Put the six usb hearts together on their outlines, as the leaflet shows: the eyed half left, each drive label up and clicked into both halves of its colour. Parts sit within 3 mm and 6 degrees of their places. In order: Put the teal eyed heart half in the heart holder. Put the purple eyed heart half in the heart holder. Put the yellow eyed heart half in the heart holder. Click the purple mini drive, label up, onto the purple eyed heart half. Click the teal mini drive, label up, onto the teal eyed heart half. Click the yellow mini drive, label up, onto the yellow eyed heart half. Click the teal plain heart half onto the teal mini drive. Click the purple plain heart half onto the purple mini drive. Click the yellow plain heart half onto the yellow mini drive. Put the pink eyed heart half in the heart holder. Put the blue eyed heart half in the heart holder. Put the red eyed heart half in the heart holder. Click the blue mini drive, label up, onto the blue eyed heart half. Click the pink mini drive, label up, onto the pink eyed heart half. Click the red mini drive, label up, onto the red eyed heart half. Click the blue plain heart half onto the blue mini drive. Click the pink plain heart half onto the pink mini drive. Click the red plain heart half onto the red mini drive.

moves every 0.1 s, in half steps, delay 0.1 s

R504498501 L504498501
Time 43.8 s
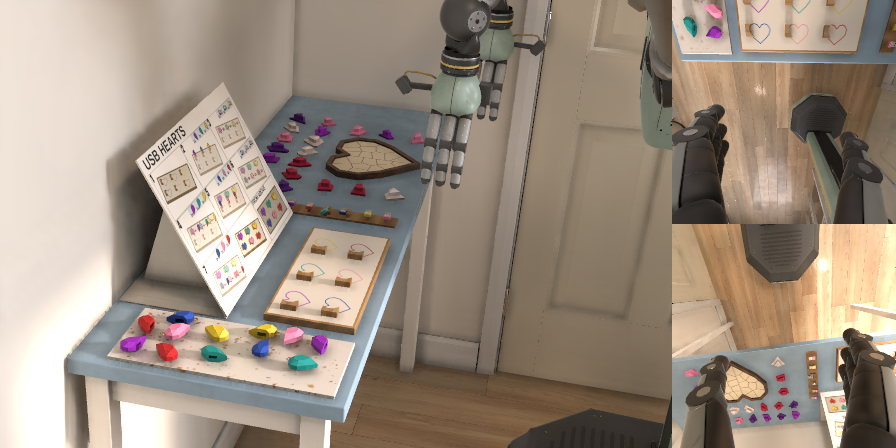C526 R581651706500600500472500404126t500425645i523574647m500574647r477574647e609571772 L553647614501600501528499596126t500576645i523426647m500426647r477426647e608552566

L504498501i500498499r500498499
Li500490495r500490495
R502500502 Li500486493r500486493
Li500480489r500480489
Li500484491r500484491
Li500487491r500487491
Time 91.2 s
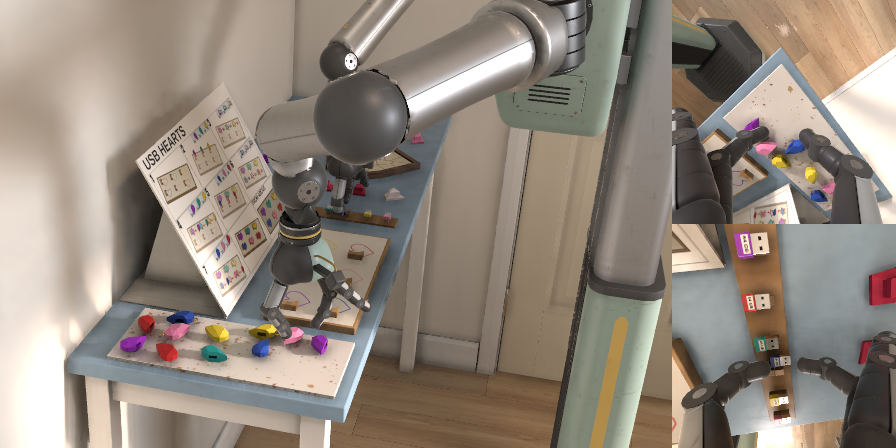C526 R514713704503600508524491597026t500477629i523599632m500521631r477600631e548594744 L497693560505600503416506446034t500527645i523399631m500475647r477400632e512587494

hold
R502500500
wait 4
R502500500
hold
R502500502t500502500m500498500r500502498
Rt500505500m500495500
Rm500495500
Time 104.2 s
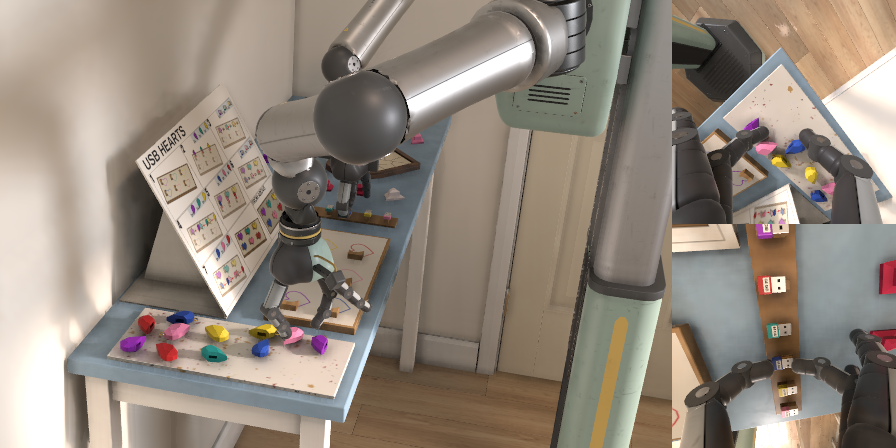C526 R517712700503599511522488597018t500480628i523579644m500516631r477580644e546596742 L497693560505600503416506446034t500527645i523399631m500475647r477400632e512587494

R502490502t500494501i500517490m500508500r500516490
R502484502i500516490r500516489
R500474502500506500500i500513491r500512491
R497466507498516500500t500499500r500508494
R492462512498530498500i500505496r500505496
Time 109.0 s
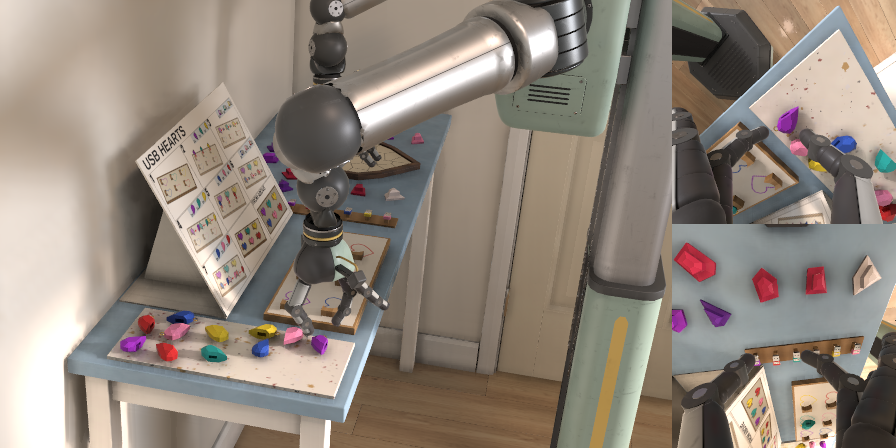C526 R504693718504599485597493478050t500458645i523602629m500526647r477600631e564589753 L505702577505600503416506446034t500527645i523399631m500475647r477400632e501596509

Rt500512500m500495500
Rt500512500m500498500
Rt500512500
Rt500501499m500497499
Rt500503499i500497503m500493498r500501499
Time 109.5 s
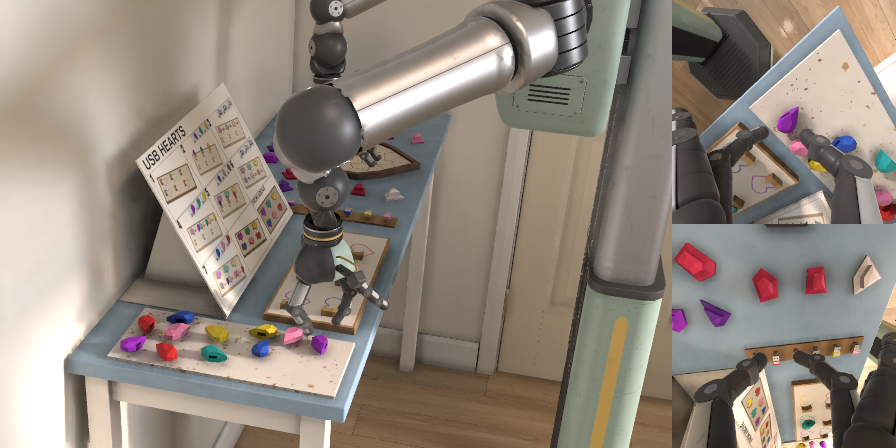C526 R504693718504599485597493478026t500474645i523602629m500518647r477600631e564589753 L505702577505600503416506446034t500527645i523399631m500475647r477400632e501596509

Rt500502500i500501500m500500499r500502498 L502500498
Rt500504500m500502500 L500508498
Rt500504500i500501499r500503497 L500518498500498500500
Rt500505500m500502501 L500528498e496510511
Rt500502499i500500499m500496499r500503497 L500530498t500498500i500498498m500502500r500497498
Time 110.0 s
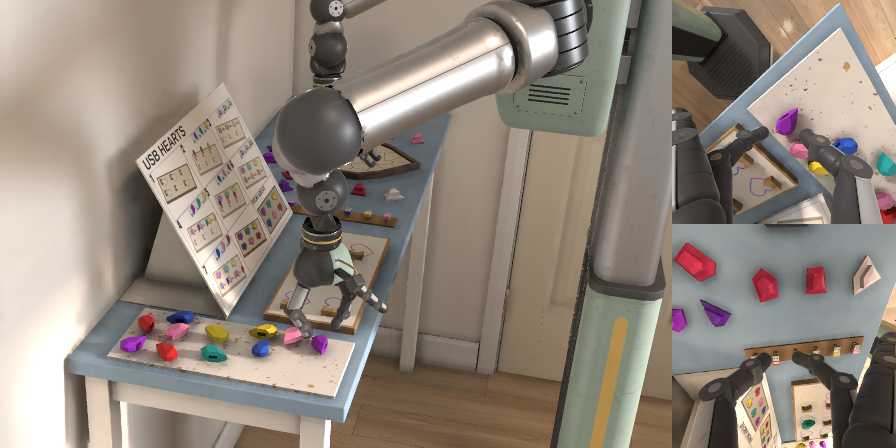C526 R504693718503599485597493478022t500477645i523602630m500517646r477599632e564589753 L505704577505600503416506446034t500527645i523399631m500475647r477400632e501597509

Rt500499500i500501499m500501500 L500522498t500495500m500505500
Rt500499500m500501500 L502512500
Rt500503499i500502498m500497499r500503497 L502504500t500495500m500505500
Rt500506499i500498501m500492498r500499500 Lt500495500m500505500
Ri500495504r500496503 Lt500495500m500505500
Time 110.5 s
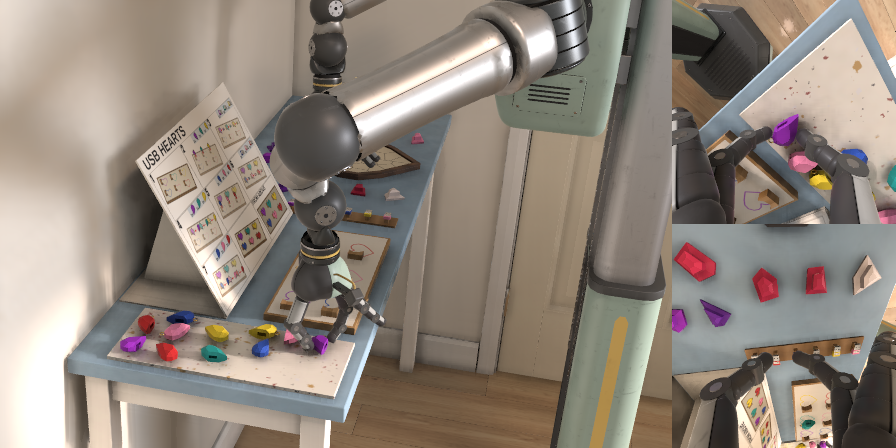C526 R504693718504599485597493478021t500479644i523600632m500517646r477599633e564589753 L505709577505600503416506446026t500523645i523400631m500479647r477398629e501599510

Rt500498501i500498502m500504501r500499501 Lt500498500m500504499
Rt500498501i500505496r500506495 Lt500495498i500500499m500510496r500504503
Rm500507502 Lt500491496i500503503m500516493r500506505
Ri500504496r500505496 Lt500490496i500506505r500506505
Ri500504496r500504497 Lt500489496i500506505m500516494r500506505
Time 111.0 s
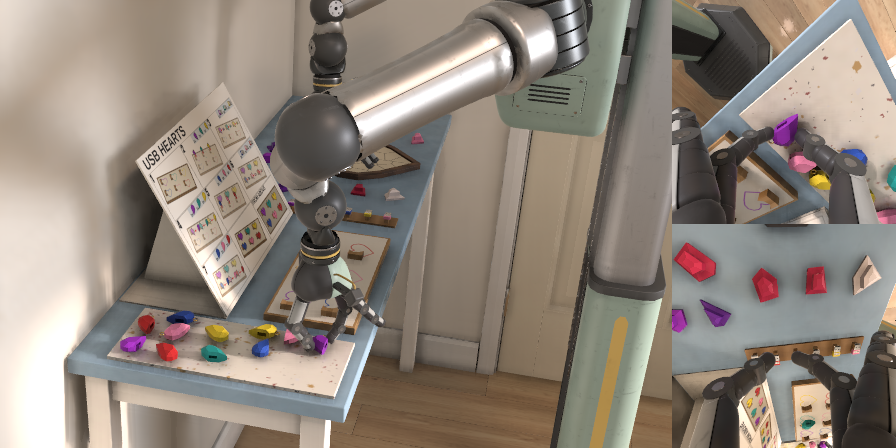C526 R504693718504599485597493478018t500481644i523598633m500517646r477597634e564589753 L505709577505600503416506446022t500521645i523402633m500482646r477401632e501599510

Ri500504497r500504496 Li500506505r500506505
Li500505504r500507505
Rr500504496 Lm500515495r500507504
Rr500502498 L502490500i500502501r500507504
L502480500500498500500r500507504
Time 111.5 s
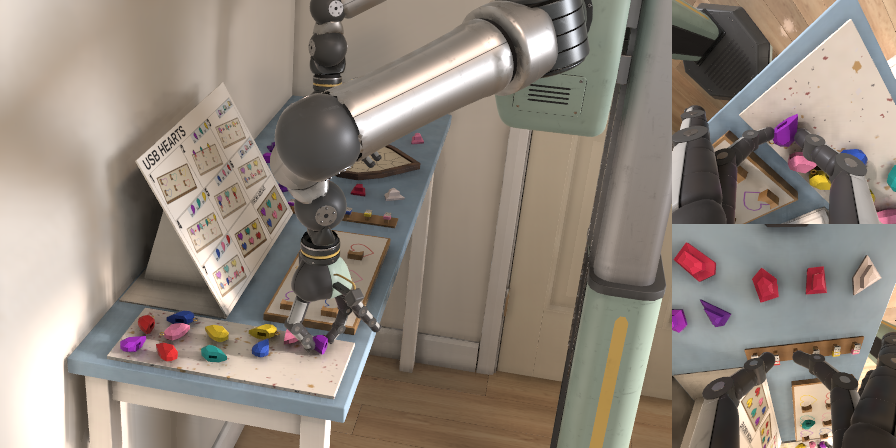C526 R504693718504599485597493478019t500481645i523603629m500518646r477599633e564589753 L505709577505600503416506446021t500521645i523410639m500482646r477410639e501599510

L500470502500494500500i500501501r500507504
L500464508500488500500i500504502r500507504
Rr500502498 L496462519500472500500
L493466530500456500500i500502501r500503501
L488478544502436500500i500503502
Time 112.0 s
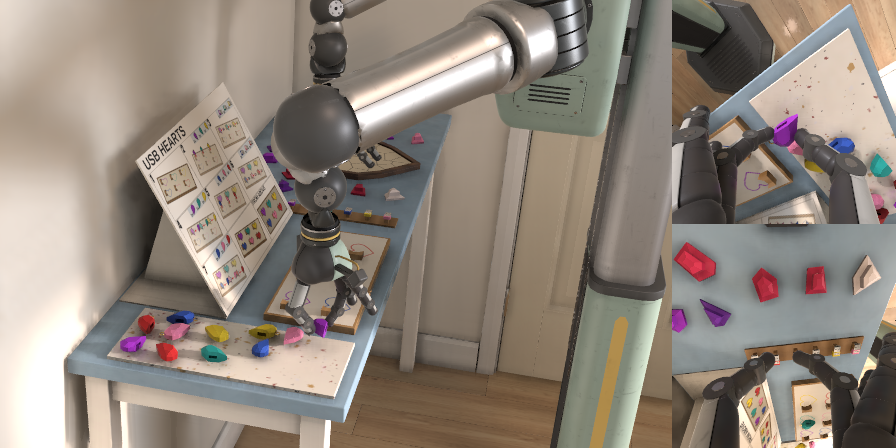C526 R504693718503599485597493478019t500481645i523603629m500518646r477597634e564589753 L504701579505600504423506436021t500521645i523414642m500482646r477419644e500596510

L484488555502422500500i500504502r500502500e478506538
L483494559502414500500i500503501e476510547
L483496561504410499500e480514546
L484500563504408499500i500502501
L483502561504410501500i500504502
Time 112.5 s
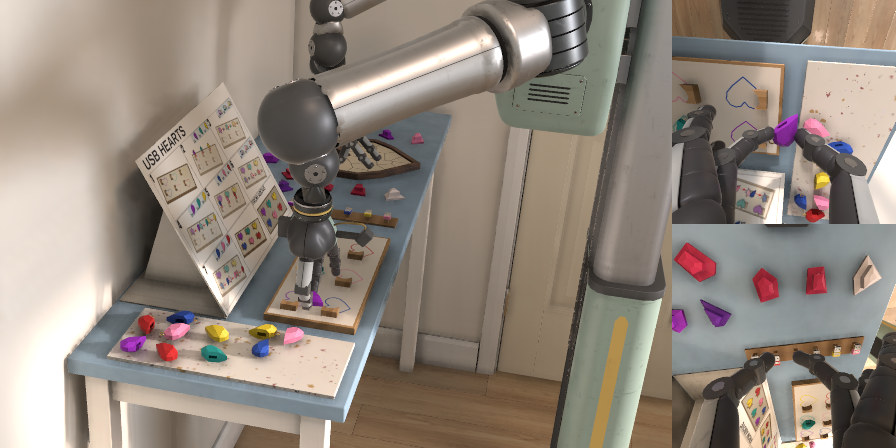C526 R504693718504599485597493478019t500481645i523603629m500518646r477596635e563589753 L500698594501600507485508401021t500521645i523418643m500482646r477422645e495598520

L486508555503418503500
L490514545502432502500
L492516535502450502500
L496518519502468502500
L500516508502484502500
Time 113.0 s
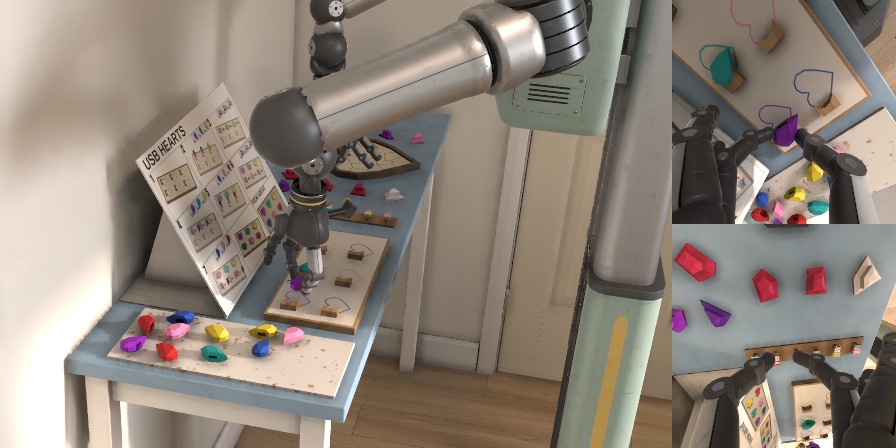C526 R504693718503599485597493478019t500481645i523603629m500518646r477596635e564589753 L496701608495600508552509415021t500521645i523422645m500482646r477422645e492606532

L500512500
hold
hold
hold
hold
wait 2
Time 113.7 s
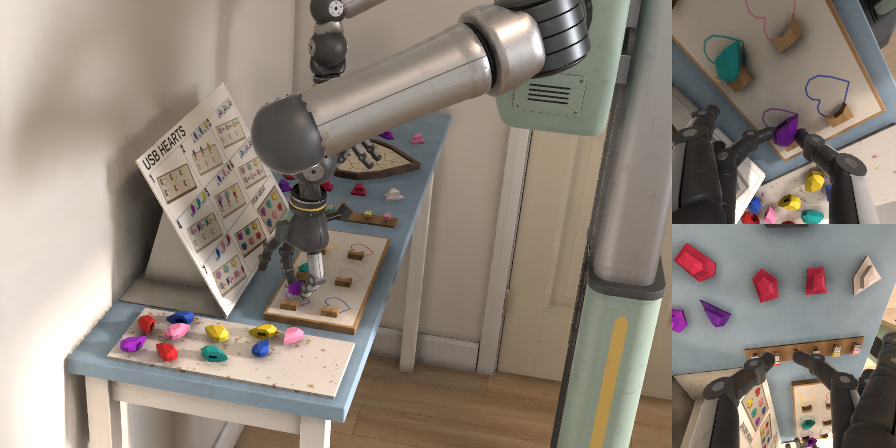C526 R504693718503599485597493478019t500481645i523603629m500518646r477596635e564589753 L495704609494599509557510419021t500521645i523422645m500482646r477422645e492608533

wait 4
L501500496
hold
L503498497
hold
hold
L502506500
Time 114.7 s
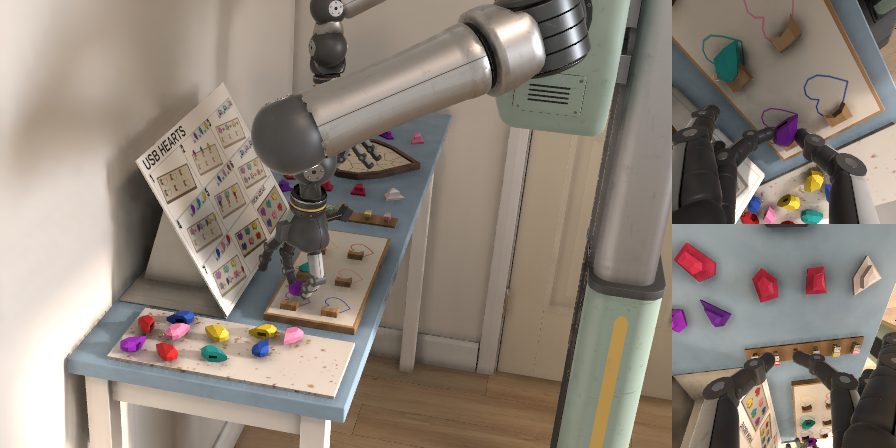C526 R504693718503599485597493478019t500481645i523603629m500518646r477596635e564589753 L495704609494599509557510419021t500521645i523422645m500482646r477422645e492608533

L502514500500502500500
L502516498
L502512498500502500500t500490497m500514495
L502508498t500496499m500506498
Lt500501500m500500501
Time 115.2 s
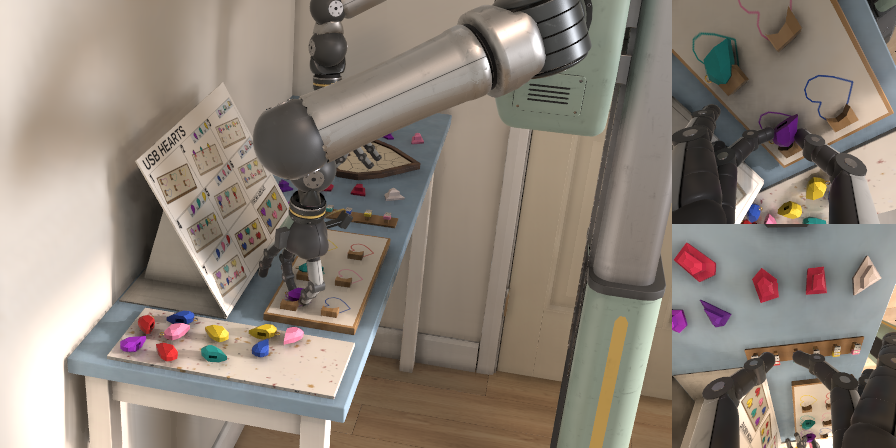C526 R504693718503599485597493478019t500481645i523603629m500518646r477596635e564589753 L495707609495599509556510418021t500521645i523422645m500482646r477422645e493609534

Lm500499500
Lt500501500
Lt500501500m500500499
Lt500502500i500497499m500498500r500497499
Lt500504500m500496500
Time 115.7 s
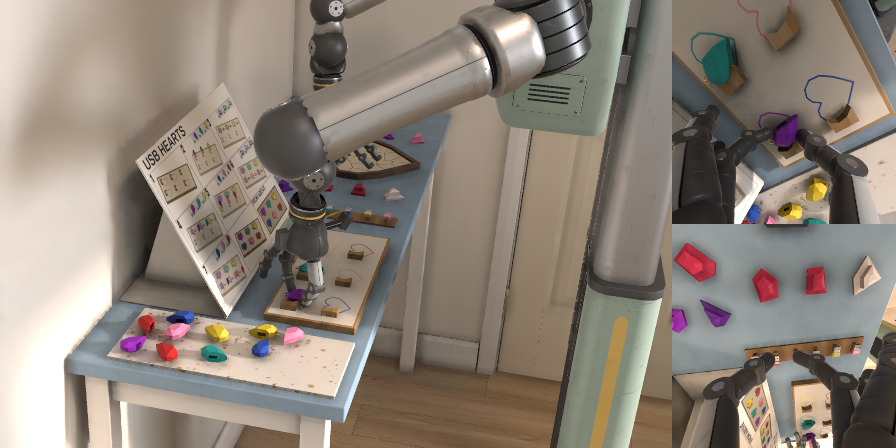C526 R504693718503599485597493478019t500481645i523603629m500518646r477596635e564589753 L495707609494599509556510418025t500522645i523422645m500480646r477422645e493610533

Lt500504500
Lt500502500i500491495r500491495
Lt500501500i500489493r500487492
Li500489493r500484490
L502498500i500490493r500489493
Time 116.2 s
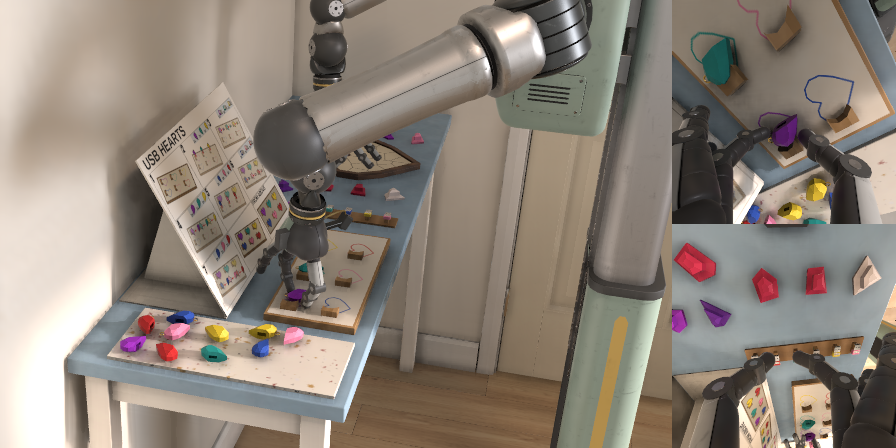C526 R504693718503599485597493478019t500481645i523603629m500518646r477596635e564589753 L495707609494599509556510418032t500526645i523411640m500476647r477411639e493610533

L504498499500504500500i500493495
L506498499500508500500i500495496r500497498
L510498498500514500500i500495496r500496497e495492505
L514498499500522500500i500495496r500496497
L518498498500524500500i500495496r500496497
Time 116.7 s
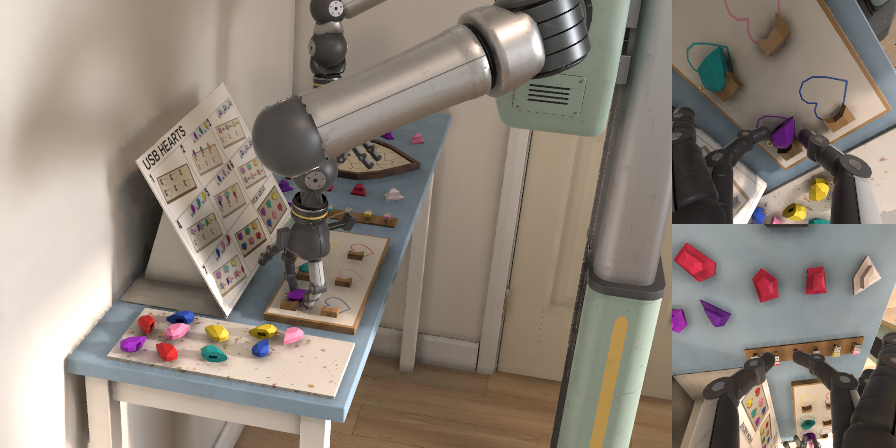C526 R504693718504599485597493478019t500481645i523603629m500518646r477596635e564589753 L497707609495599509549510413032t500526645i523402633m500476647r477401632e492609534

L517500494500524500500
L512500489500520500500
L506498488500512500500
L497498488500506500500
L491498488
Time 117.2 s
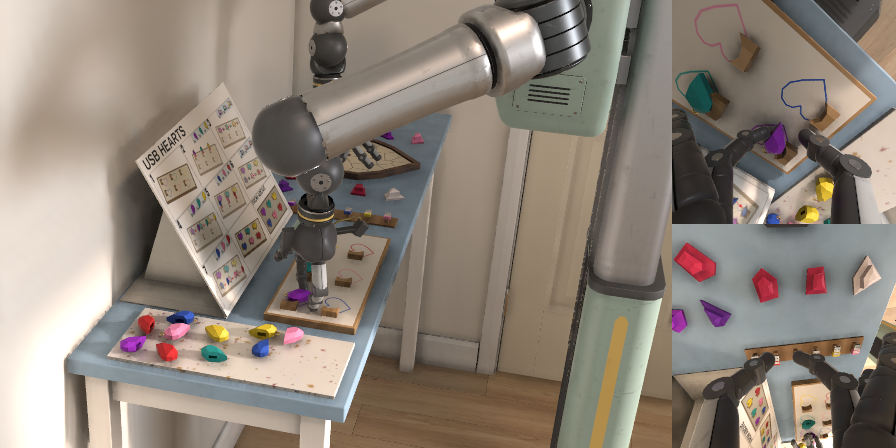C526 R504693718503599485597493478019t500481645i523603629m500518646r477596635e564589753 L499707608497600509533510406032t500526645i523398629m500476647r477398630e493608532

L490498490
L490498492
hold
hold
L502500502
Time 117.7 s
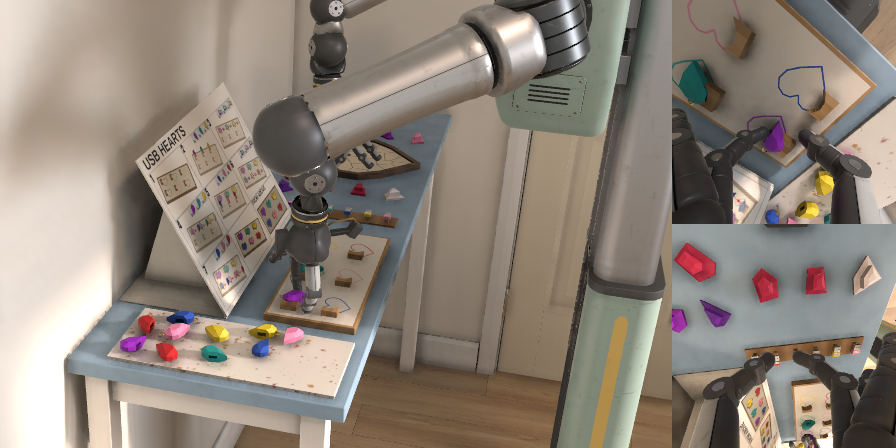C526 R504693718503599485597493478019t500481645i523603629m500518646r477596635e564589753 L497707606497600509533510406033t500526645i523398629m500475647r477398630e493607530

L503500505
L503498505
hold
hold
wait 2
L502490500
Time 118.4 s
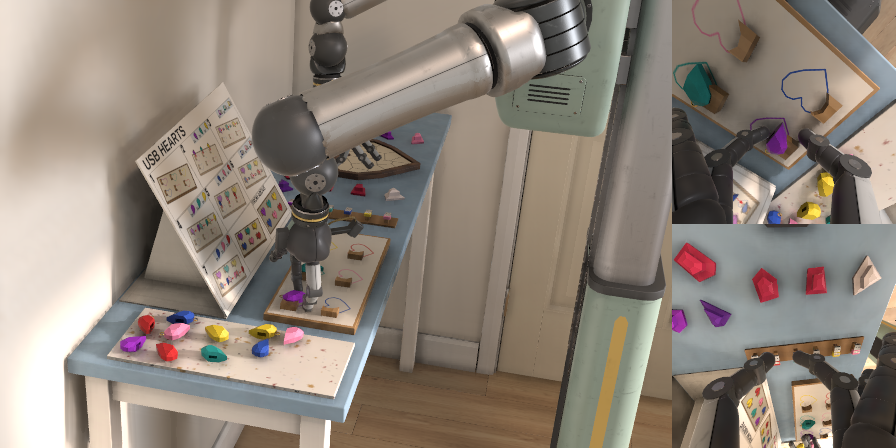C526 R504693718503599485597493478019t500481645i523603629m500518646r477596635e564589753 L497707607497600509533510406033t500526645i523398629m500475647r477398630e493607532

L502482500500502500500t500501500m500499500
L499474496500510500500
L498468490500522500500
L493468485500544500500
L489476480498562498500e493466489
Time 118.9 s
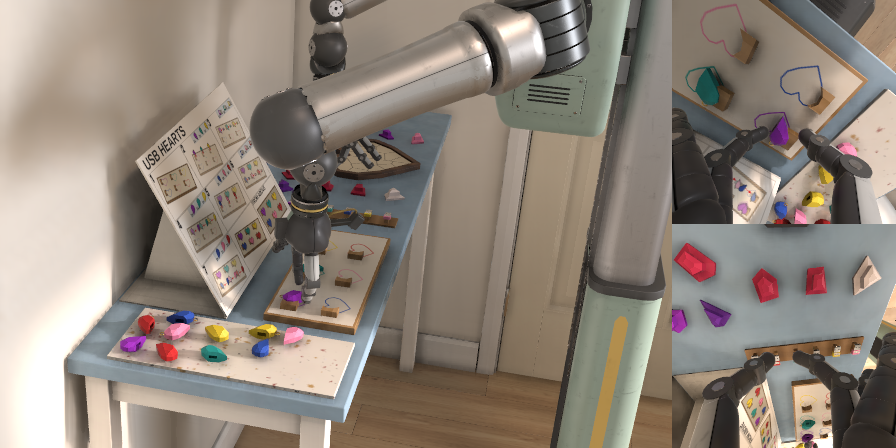C526 R504693718504599485597493478019t500481645i523603629m500518646r477596635e564589753 L497702606497600510525510404034t500526645i523398629m500475647r477398630e492604530

L486486475498578498500e494466491
L484492473498592500500e495470489
L483496471498596500500e496476493
L483496471498596500500e496478499
L485498471498598500500e494476501
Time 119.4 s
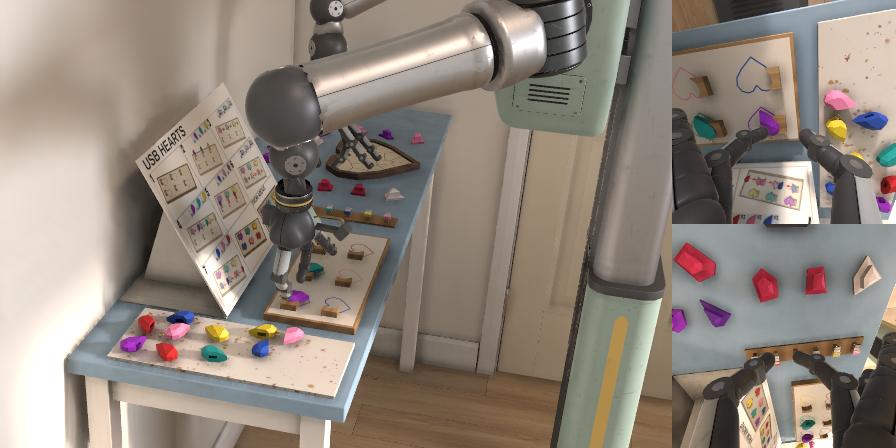C526 R504693718504599485597493478019t500481645i523603629m500518646r477596635e564589753 L493698600504600507451508414034t500527645i523398629m500475647r477398630e491596527

L483498471498598500500e493476506
L484498473500598500500e493474506
L485500473500598500500
L485500471498598502500
L483500471500596502500
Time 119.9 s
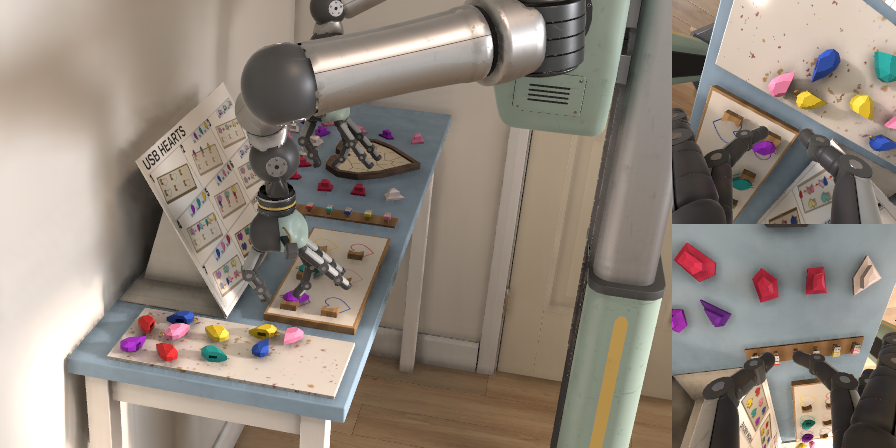C526 R504693718503599485597493478019t500481645i523603629m500518646r477596635e564589753 L488698592507600501401508488034t500527645i523398629m500475647r477398630e489589527

L484502473500596502500
L486504475500590502500e495480507
L491508478500574502500e497486505
L492510481500558500500e498494502
L495510487500536500500e498496502
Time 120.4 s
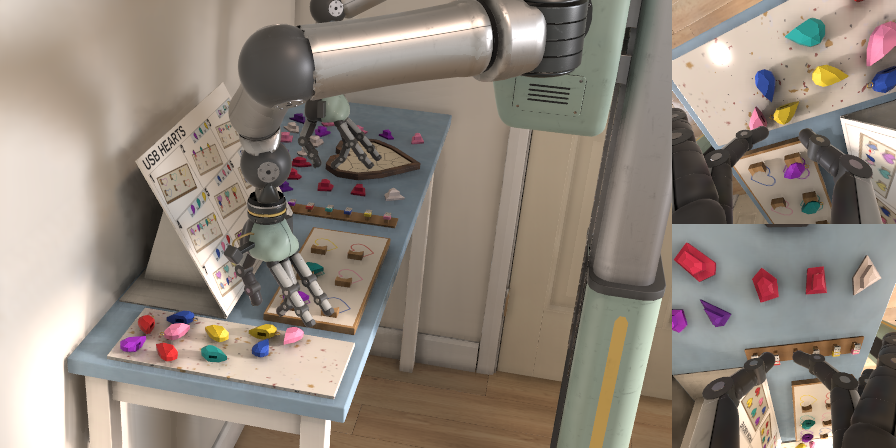C526 R504693718503599485597493478019t500481645i523603629m500518646r477596635e564589753 L484700585504600497425505566034t500527645i523398629m500475647r477398630e489584528

L499508494500516502500
L502506498500506500500
hold
hold
L502498498
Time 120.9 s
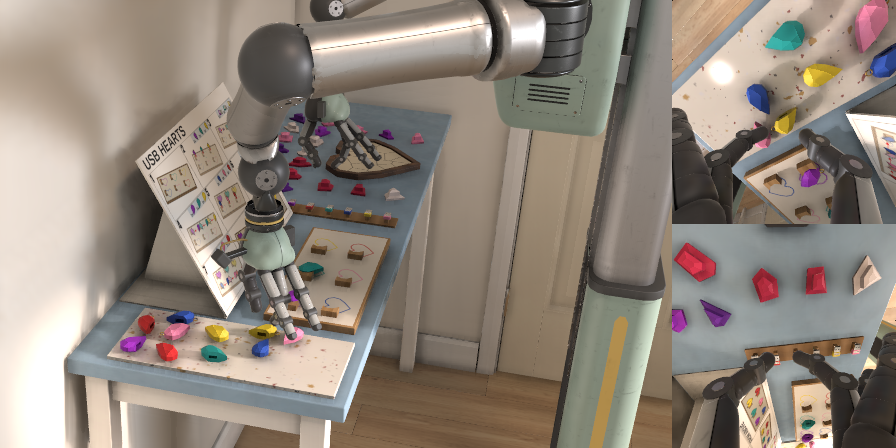C526 R504693718504599485597493478019t500481645i523603629m500518646r477596635e564589753 L483702584504600496439506579034t500527645i523398629m500475647r477398630e489584528

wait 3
L502510498
L502520498500502502500
L502528498
L502532498500502500500
L503526497
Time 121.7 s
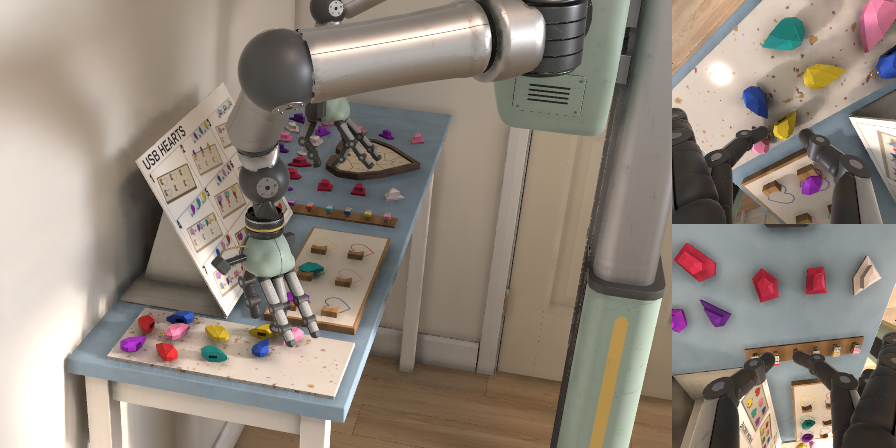C526 R504693718503599485597493478019t500481645i523603629m500518646r477596635e564589753 L482706584503600496439505579034t500527645i523398629m500475647r477398630e489587529

L502514500
hold
hold
L502500498
hold
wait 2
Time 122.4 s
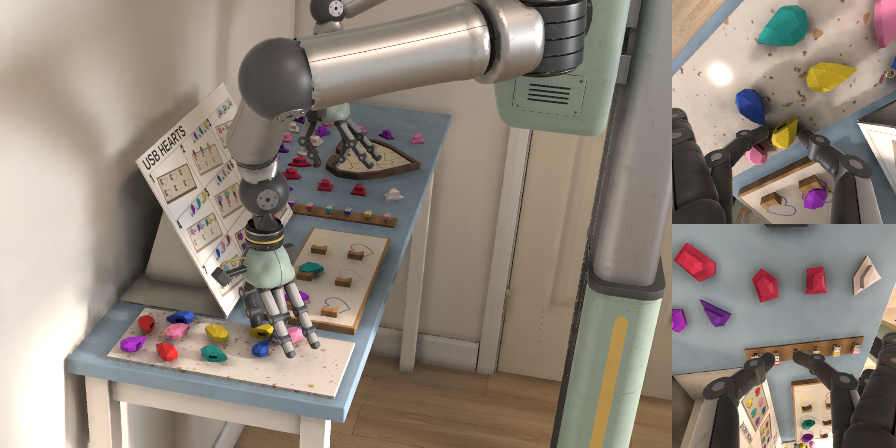C526 R504693718503599485597493478019t500481645i523603629m500518646r477596635e564589753 L483710584503600496440505580034t500526645i523398629m500475647r477398630e489589530

hold
L502498500t500497500m500504500
L502496500500502500500t500495500m500505500
Lm500505500
Lt500495500m500505500
Lt500496500m500505500
Lt500498500m500502500
Lt500497499m500506498
